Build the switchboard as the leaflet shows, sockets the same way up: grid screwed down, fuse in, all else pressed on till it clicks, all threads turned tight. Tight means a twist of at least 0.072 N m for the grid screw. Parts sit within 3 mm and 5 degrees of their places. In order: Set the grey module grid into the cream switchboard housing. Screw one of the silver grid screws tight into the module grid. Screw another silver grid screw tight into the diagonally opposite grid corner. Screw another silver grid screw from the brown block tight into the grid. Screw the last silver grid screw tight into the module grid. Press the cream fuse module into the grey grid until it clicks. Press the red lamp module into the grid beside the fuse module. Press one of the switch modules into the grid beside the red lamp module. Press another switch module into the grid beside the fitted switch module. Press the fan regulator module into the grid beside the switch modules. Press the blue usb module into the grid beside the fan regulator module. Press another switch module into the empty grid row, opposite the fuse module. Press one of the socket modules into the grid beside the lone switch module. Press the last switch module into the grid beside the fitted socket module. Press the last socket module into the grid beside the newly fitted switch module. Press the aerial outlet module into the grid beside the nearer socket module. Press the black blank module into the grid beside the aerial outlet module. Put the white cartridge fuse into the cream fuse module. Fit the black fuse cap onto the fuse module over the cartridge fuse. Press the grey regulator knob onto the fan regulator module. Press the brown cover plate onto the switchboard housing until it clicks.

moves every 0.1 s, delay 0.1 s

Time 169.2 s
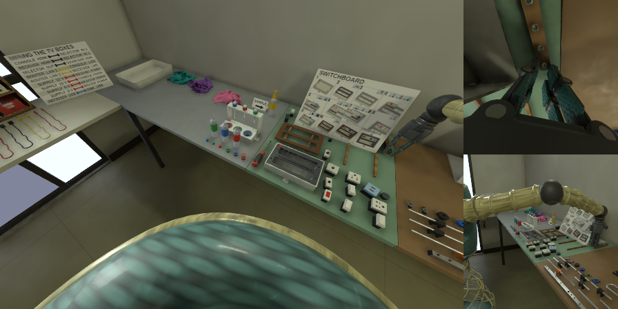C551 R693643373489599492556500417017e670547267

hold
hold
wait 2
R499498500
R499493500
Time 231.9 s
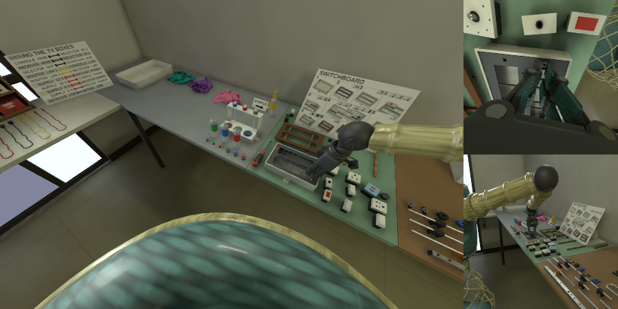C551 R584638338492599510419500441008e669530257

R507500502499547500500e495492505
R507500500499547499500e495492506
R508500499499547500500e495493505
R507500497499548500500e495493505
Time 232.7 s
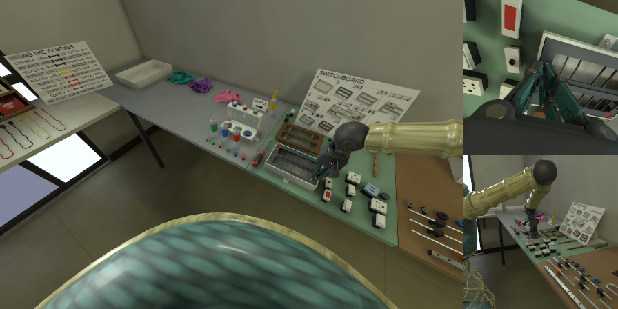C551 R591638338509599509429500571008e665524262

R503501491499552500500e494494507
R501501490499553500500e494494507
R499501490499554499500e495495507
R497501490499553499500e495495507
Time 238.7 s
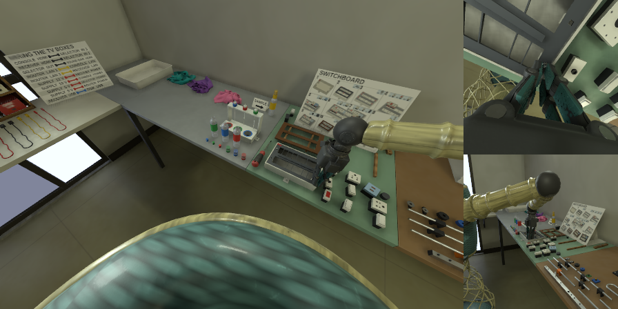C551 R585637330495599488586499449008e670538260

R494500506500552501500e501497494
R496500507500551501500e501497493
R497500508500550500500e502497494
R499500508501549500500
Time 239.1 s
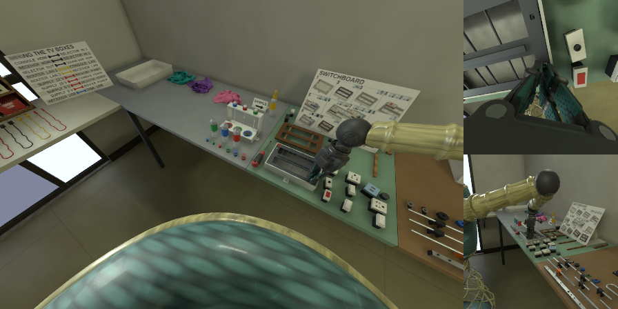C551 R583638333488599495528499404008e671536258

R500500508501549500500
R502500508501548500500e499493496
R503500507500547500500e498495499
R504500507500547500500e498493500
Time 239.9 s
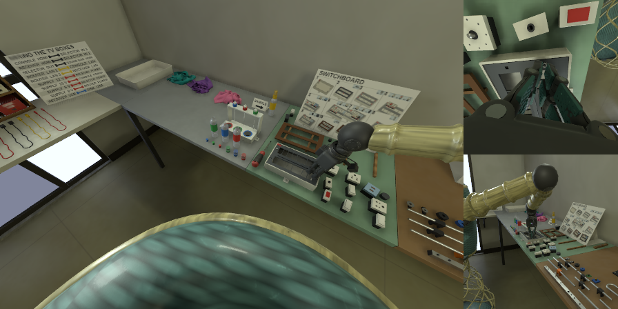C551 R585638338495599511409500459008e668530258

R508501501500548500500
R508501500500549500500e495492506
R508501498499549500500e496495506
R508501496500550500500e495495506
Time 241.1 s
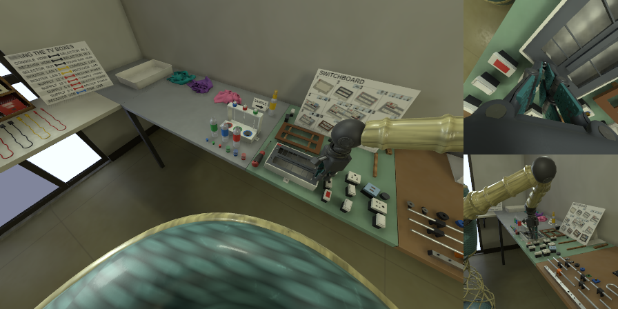C551 R592638333513599496526500597008e662521265

R499501498500513500500e498499502
hold
hold
R500501500500500500510
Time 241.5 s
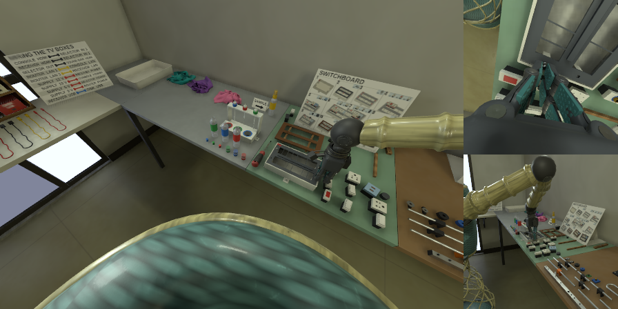C551 R592638332512599494545500589008e662521265

R500501500500499500507
hold
hold
R500500502500490500500
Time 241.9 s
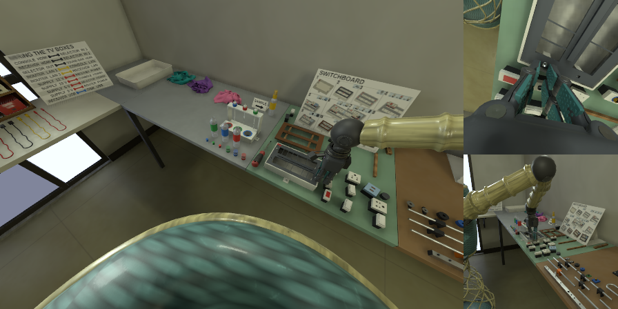C551 R592638332511599494545500590015e662521265

R501499506500468500500e502503499
R501499508500451500500e504505497
R500499508500446500500e505506495
R498499508500446500500e505506494
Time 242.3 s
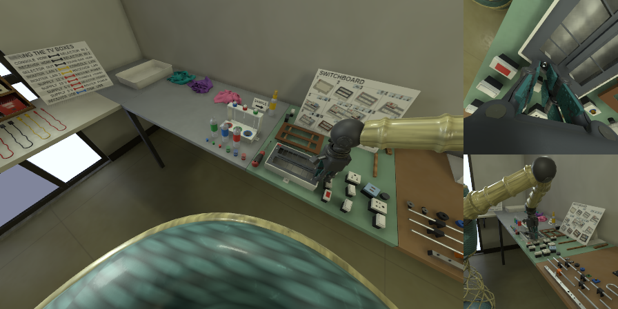C551 R592638334513599500495501600015e663523264

R496499508500447500500e505506494
R495500507501449500500e506506493
R494500505501450500500e506505492
R493500504500451500500e506507493
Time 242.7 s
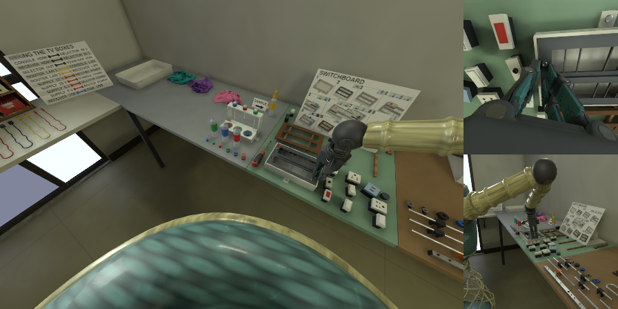C551 R591638338509599509426500567015e665525261

R493500504500452500500e506508493
R493500503500452500500e506508493
R492500501500453500500e506506494
R492500499500453501500e505507495
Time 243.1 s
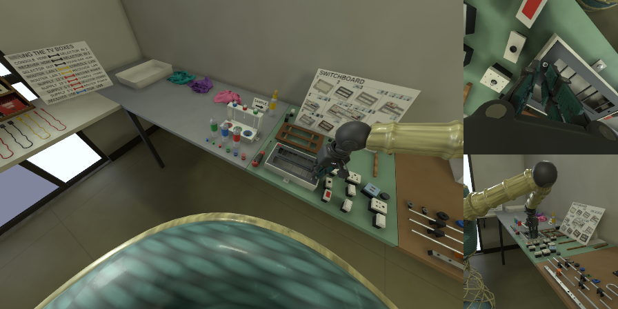C551 R588637339501599512400500501015e667528259

R492500498500453501500e505508495
R493500496500453500500e505509496
R493500495501453500500e504509497
R494500495501453500500e504508498
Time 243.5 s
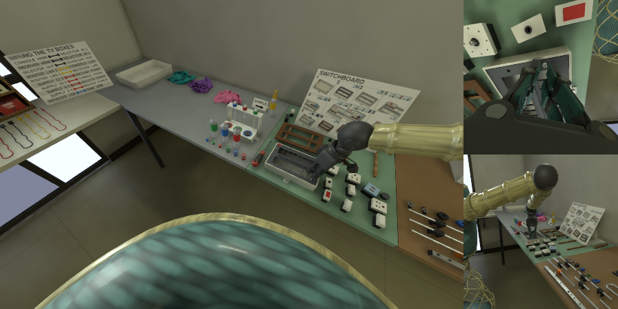C551 R584637338492599509423500437015e669532257

R495500494500453500500e504509499
R497499493500453500500e502507500
R498500493500452501500e502506500
R499500492500451500500e502507502
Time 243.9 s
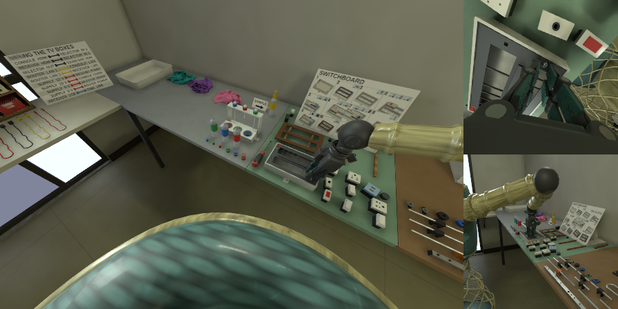C551 R583637335487599502482500402015e670535257

R501500492500451500500e501506503
R502500493500451500500e501506504
R503500493500451500500e500506505
R504500494500450500500e499504506
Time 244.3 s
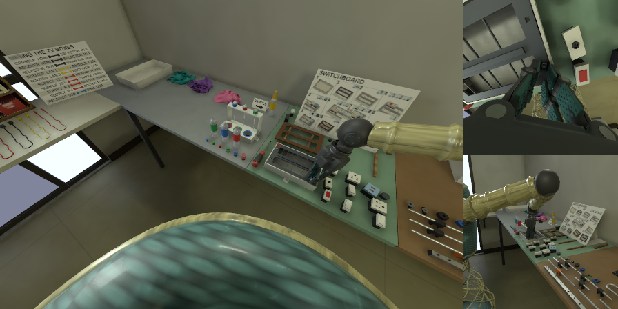C551 R583638332489599493553500415015e671538258

R506500495500448500500e498502506
R507500496500447500500e499503505
R507500497500447500500e498502506
R508500499500446500500e499503505
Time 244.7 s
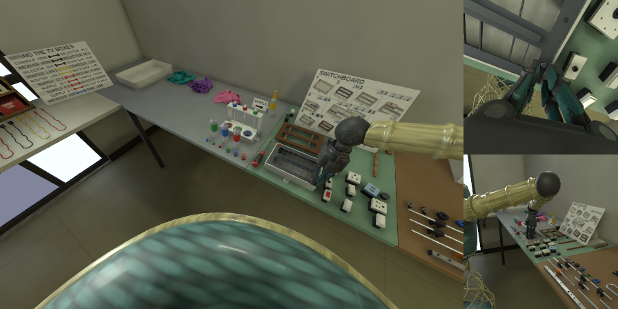C551 R586637330497599487597500476015e671539261

R508500501500446500500e498501505
R508501502500446500500e499500503
R506501503500451499500e500502503
R503500502500471499500
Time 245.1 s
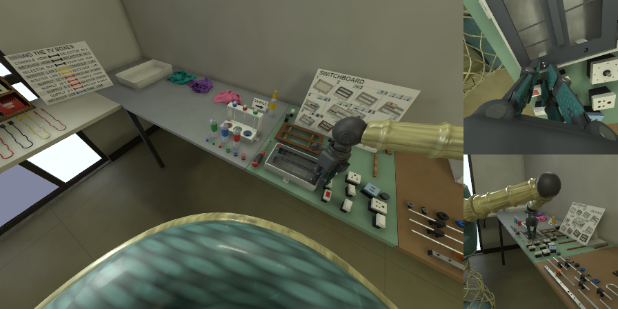C551 R590638330507599489585500553015e670539262

R501500501500490500500
hold
hold
R499500500500501500485
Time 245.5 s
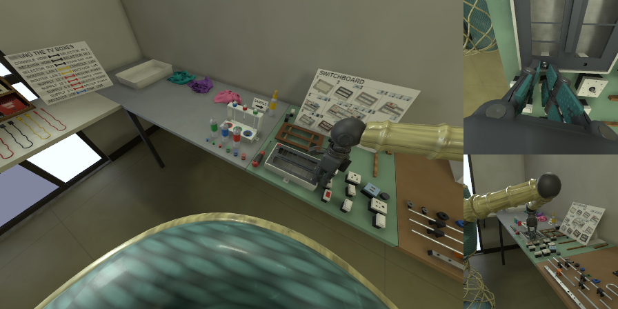C551 R590638331509599490574500567015e671540262

hold
R500500500
hold
R499500500500505500500
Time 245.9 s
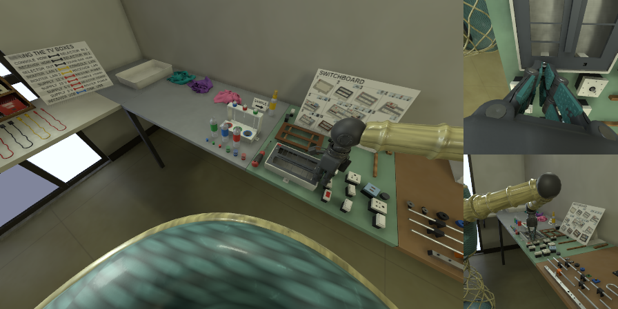C551 R590638331508599490575500566008e671540262

R496500498500525500500
R493500497499545500500e499499501
R491500498499553499500e501499499
R491500500500554499500e501501498
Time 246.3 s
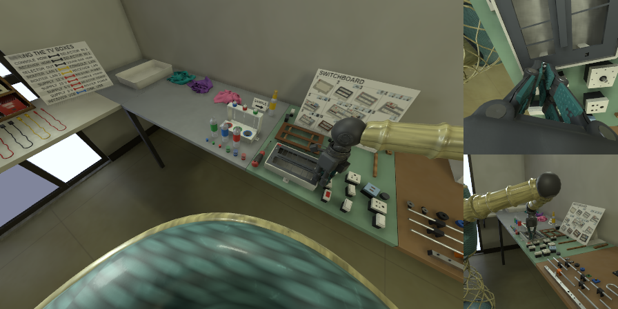C551 R589638330504599486596500527008e670539262

R491500501500555500500
R491500503500555501500
R492501504500554501500e502499493
R493501505501552500500e503501493
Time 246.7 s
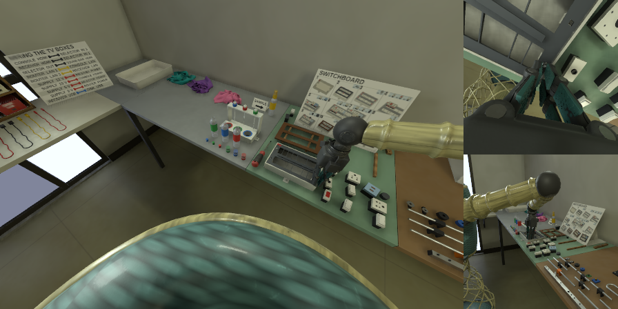C551 R585638330494599488586499449008e670538260

R495501507501551500500e502498493
R496501507500550500500e500496495
R497501508500549500500e501497495
R499501508500549500500e500496496
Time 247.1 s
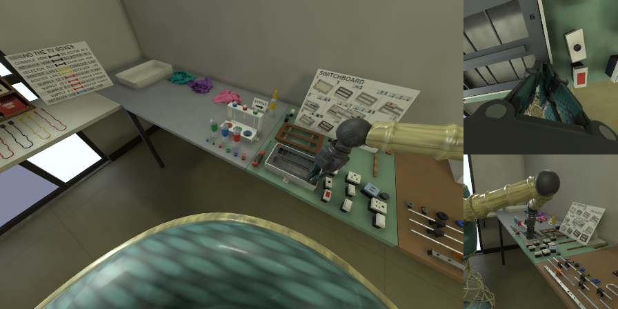C551 R583637333488599495528499404008e671536258

R500501509500549500500e499494498
R502501508500548500500e498493498
R503501508500547500500e498492499
R504501507501547500500e497493500
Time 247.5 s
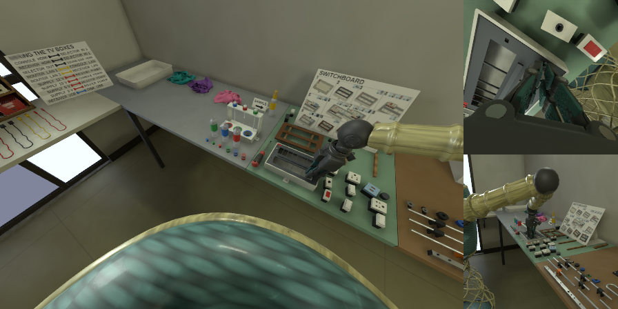C551 R583638336488599504457499410008e670533257

R505501506501547499500e497492501
R506501505500547500500e496492502
R507501504500547500500e496491502
R507501503500547499500e496494505
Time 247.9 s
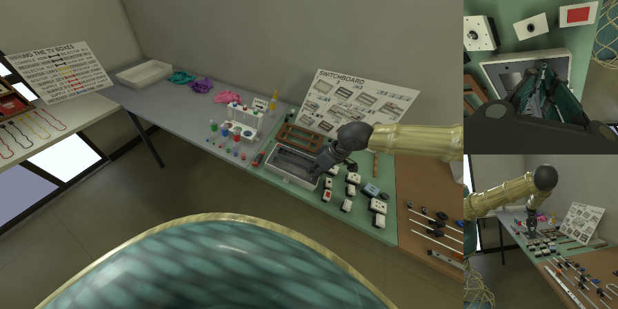C551 R585638339494599511409499459008e668530258

R508501501500547499500
R508501500500547500500
R508501498500547500500e495494506
R507501497500548500500e496496506
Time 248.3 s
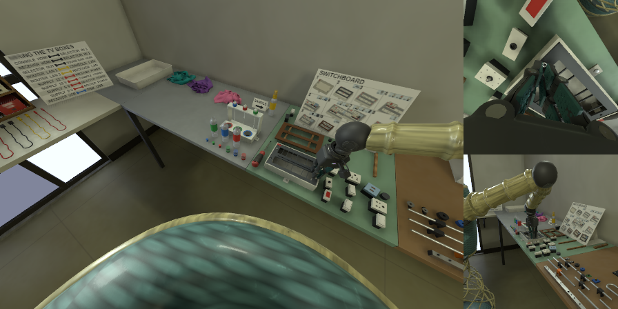C551 R589638339504599512404500527007e666526260

R507501496500550500500e495495507
R506501494500551500500e495495506
R505501493500551499500e495495507
R503501492500552499500e494495508
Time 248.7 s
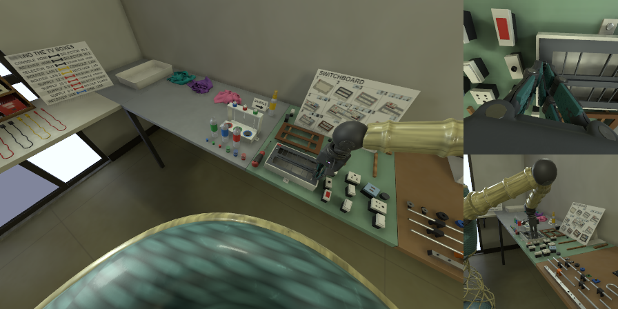C551 R591638337511599506447500585007e664524263

R502502492499553499500e495495508
R500502491499554500500e494495507
R498502492500553500500e495495505
R498501494500536499500e497497504
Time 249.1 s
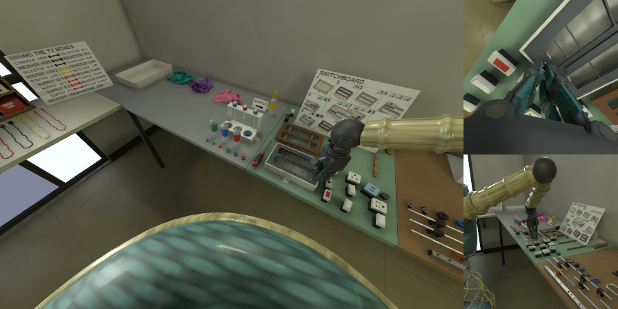C551 R592638333512599496524501597007e663522264

R499501498499515499500
hold
hold
R500502500500499500510
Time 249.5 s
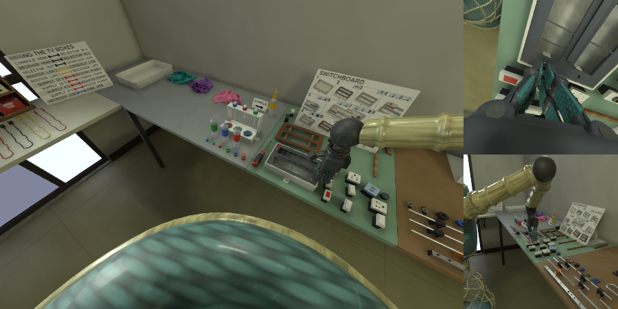C551 R592638332512599493545501589007e662522265

R500502500500499500507
hold
hold
R500500502500491500500
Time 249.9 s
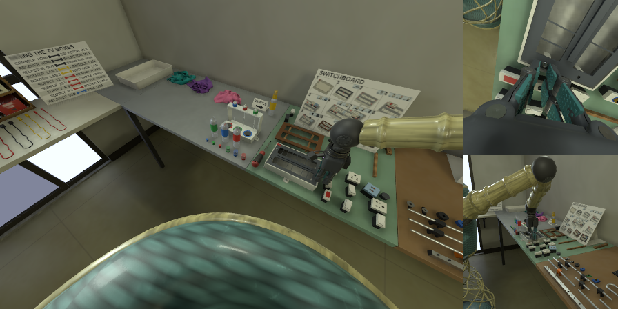C551 R592638332511599493545501589015e662522265

R501499505500470500500e502502498
R501499508501453500500e503504496
R500499508501447500500e504505495
R498499508501446500500e505506494
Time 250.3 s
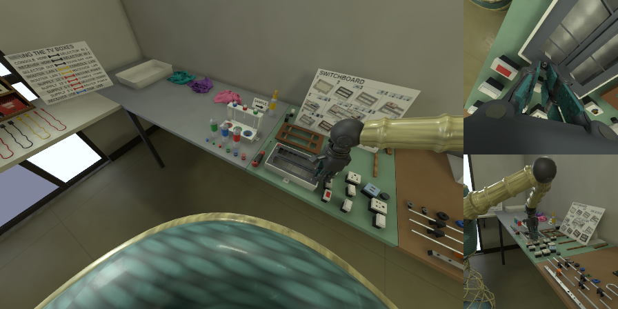C551 R592637334513599500498501600015e663523264

R496499508500447500500e505507495
R495500507500449500500e505506494
R494500506501450500500e505506493
R494500505501451500500e506507493
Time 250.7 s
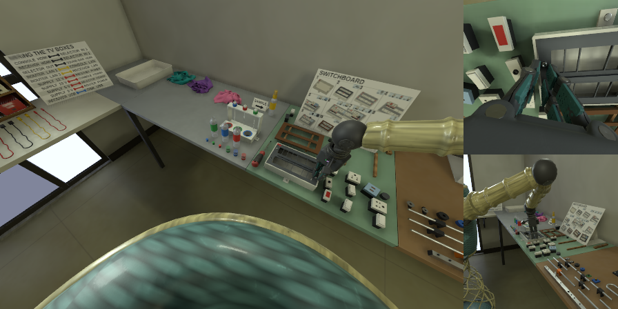C551 R590637338509599509428500569015e665525261

R493500504500451500500e506507494
R492500503500451500500e505507494
R492500501501451500500e505508493
R492500499501452500500e505508494
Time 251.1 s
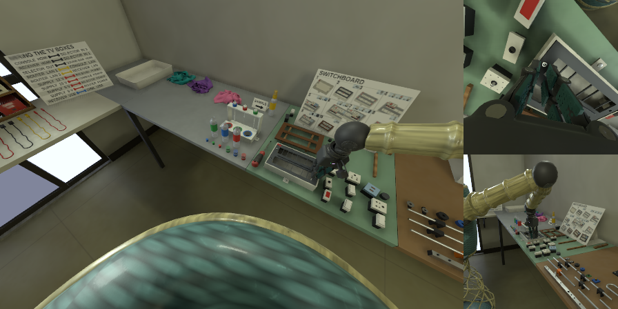C551 R587637339501599512400500503015e668528259

R492500498500453501500e505507495
R493500497500453500500e504509497
R493500496500453500500e505509497
R494500495500453500500e503508499
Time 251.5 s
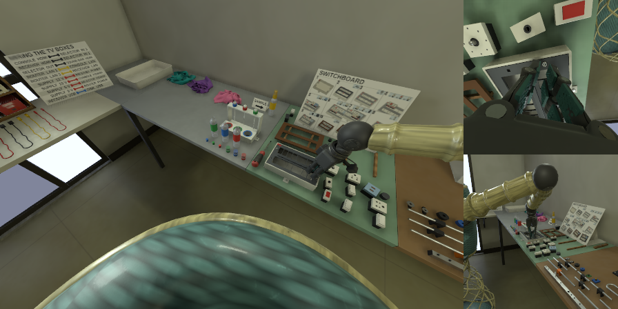C551 R584638338492599510422500437015e669532257

R495501494500453500500e504508499
R496501493500453500500e503509501
R497501494500462500500
R499501497500481501500
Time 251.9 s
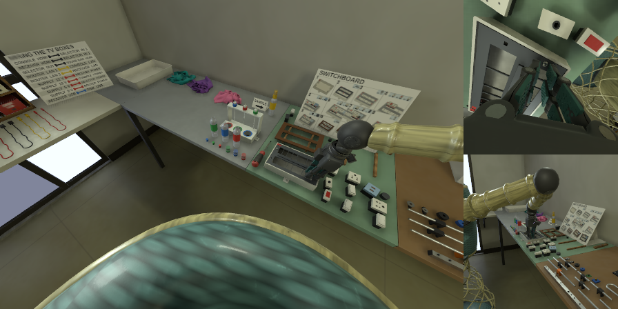C551 R582638335487599502480500402015e670535258

hold
R500500500500500500500
hold
R500500500500500500486
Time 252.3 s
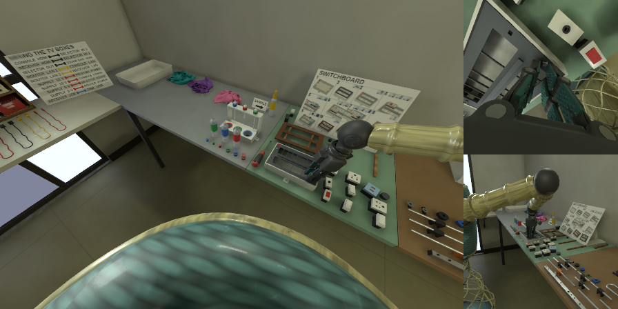C551 R582638335487599501489500401015e671535258

hold
hold
hold
R500500502500509499500
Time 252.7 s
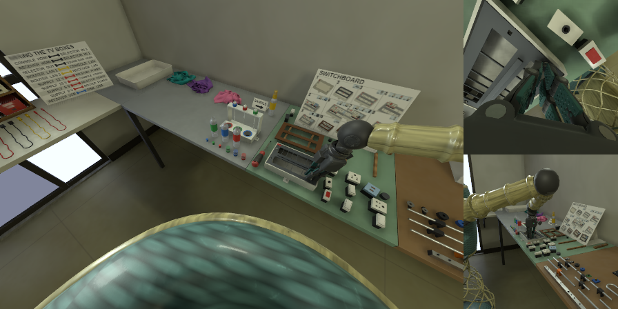C551 R582638335486599501489499401008e671535257

R502500505500527499500
R503500506500541499500e498493499
R504500506500546500500e499495498
R505500506500546500500e497494501
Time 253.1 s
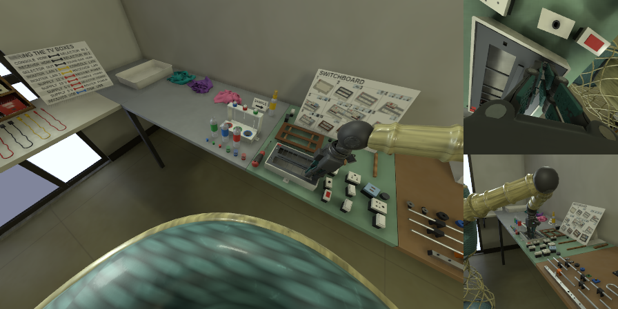C551 R583638337489599506448500414008e670533257

R506500504500546499500e496492502
R507500503499546499500e496491503
R506500502499536500500e496493503
R503500500499518500500e497496503
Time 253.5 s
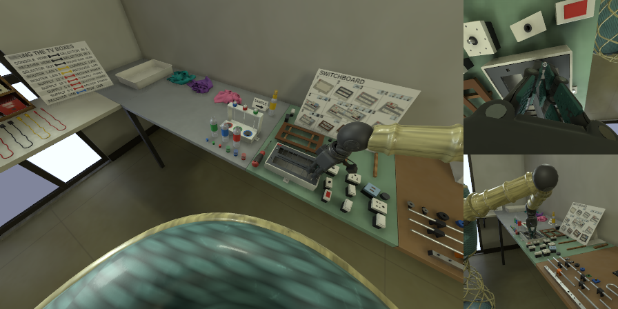C551 R586638339495599512407500464008e669530258

hold
hold
R501500497499502500510
R501500497499502500507
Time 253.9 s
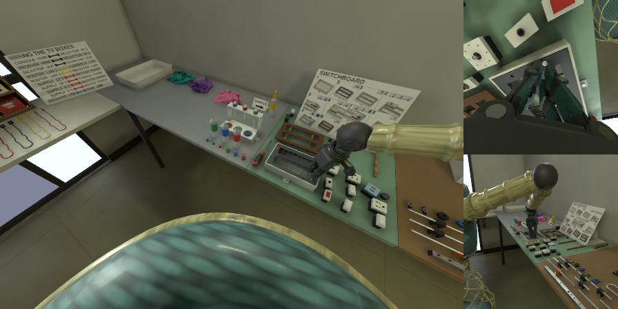C551 R586638339496599513404500472008e668530258

hold
hold
R500502498499497500500
R496501498500480500500
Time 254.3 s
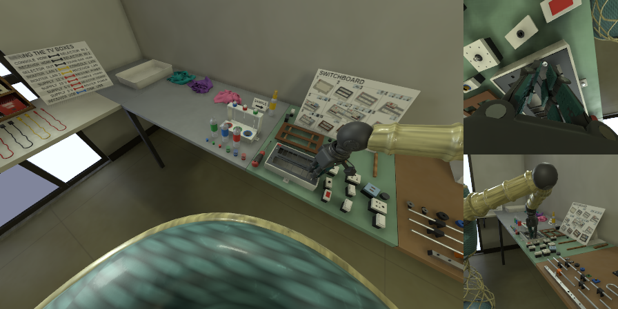C551 R586638339496599512404500473014e668529258

R494500497500463500500e503506498
R494500496500454500500e504509498
R494500495500452500500e504509498
R494500494500452500500e504509499
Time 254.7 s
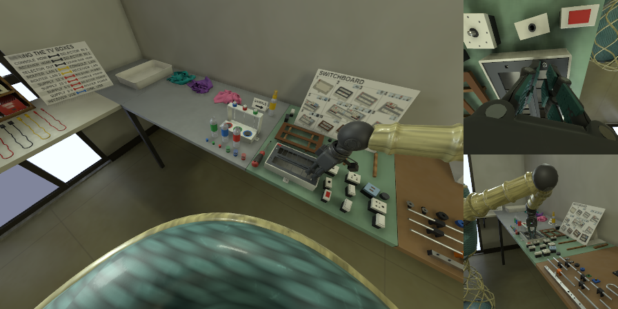C551 R584638337491599508432500427015e669532257

R496501493500453500500e503510501
R497501494500460500500
R499501497500478500500
R500500499500493500500
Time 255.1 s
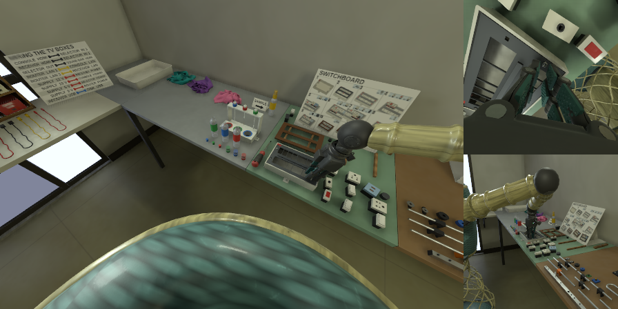C551 R582638335487599501487499401015e670535258

hold
hold
R501500500500501500485
hold
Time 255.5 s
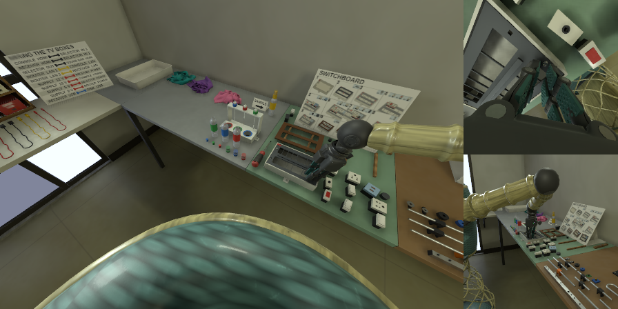C551 R582638335487599501489499401014e670535258

hold
hold
R501500501500508499500
R502500504500526499500
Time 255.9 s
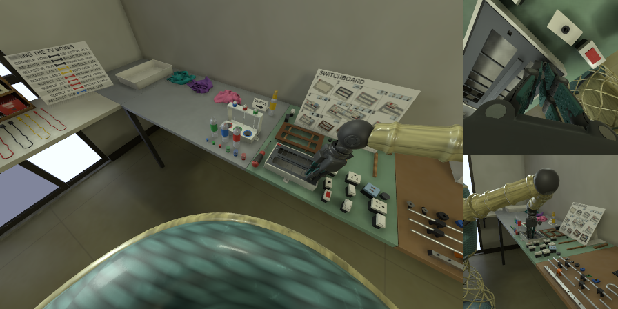C551 R582638335487599501488499401008e670535258

R503500506500541499500e498494499
R505500506500547499500e498495499
R506500506500547500500e497493500
R507500505499547500500e496491502
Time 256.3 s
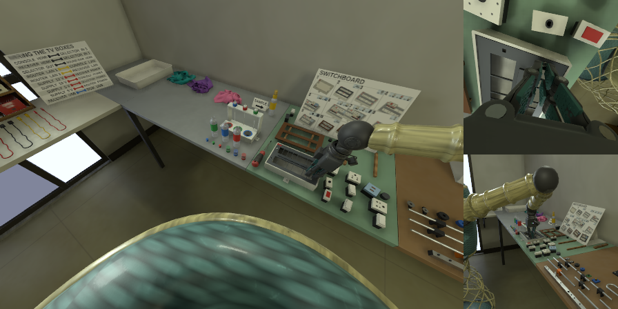C551 R584638337490599508435500424008e670532257

R507500503499547499500e496491503
R506500502500537499500
R504500500500519499500
hold
